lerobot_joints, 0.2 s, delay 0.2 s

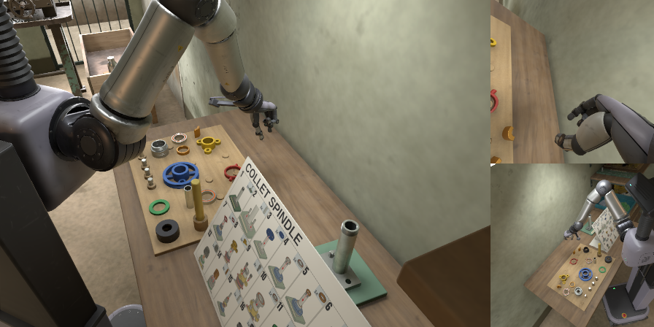R joints 162 26 -15 126 55 23 -80, 445 -330 197, -4 -21 -98, 97 -24 1, 17, tips 13 19 104, 13 60 105, 5 36 62, -9 34 55. Torso joints 844. Base. Camera -319 -584 730, 72 30 -62, 37 -93 -1
{"j1.pos": 161.7, "j2.pos": 26.3, "j3.pos": -14.6, "j4.pos": 126.2, "j5.pos": 55.1, "j6.pos": 22.9, "j7.pos": -80.1, "grip.pos": 21, "thumb_x.pos": 12.9, "thumb_y.pos": 18.7, "thumb_z.pos": 104.4, "index_x.pos": 13.2, "index_y.pos": 60.0, "index_z.pos": 105.1, "middle_x.pos": 5.1, "middle_y.pos": 36.5, "middle_z.pos": 62.5, "ring_x.pos": -8.6, "ring_y.pos": 33.6, "ring_z.pos": 55.1, "t1.pos": 843.8, "forward.pos": 0.0, "left.pos": 0.0, "turn_left.pos": 0.0}

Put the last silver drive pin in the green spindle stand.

{"j1.pos": 157.0, "j2.pos": 27.6, "j3.pos": -4.6, "j4.pos": 122.4, "j5.pos": 50.4, "j6.pos": 3.5, "j7.pos": -88.1, "grip.pos": 22, "thumb_x.pos": 13.0, "thumb_y.pos": 18.4, "thumb_z.pos": 104.4, "index_x.pos": 13.1, "index_y.pos": 59.2, "index_z.pos": 105.1, "middle_x.pos": 5.6, "middle_y.pos": 36.9, "middle_z.pos": 62.6, "ring_x.pos": -8.6, "ring_y.pos": 33.6, "ring_z.pos": 55.2, "t1.pos": 844.5, "forward.pos": 0.0, "left.pos": 0.0, "turn_left.pos": 0.0}
